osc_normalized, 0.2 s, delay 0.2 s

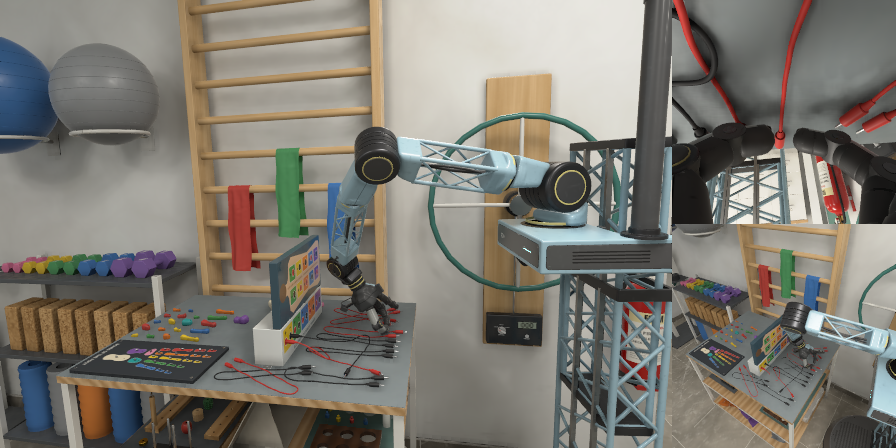R 519 -187 819, -53 -4 -85, -11 -99 11, 15, tips 0 -20 158, 30 125 156, 0 18 160, -30 122 159. Camera 542 1211 1394, 10 -98 -15, -99 -10 -4

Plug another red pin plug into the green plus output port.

[-0.080, 0.010, -0.016, 0.000, 0.000, 0.000, 0.79, 0.000, 0.000, 0.000, 0.000, 0.000, 0.000, 0.000, 0.000, 0.000, 0.000, 0.000, 0.000]
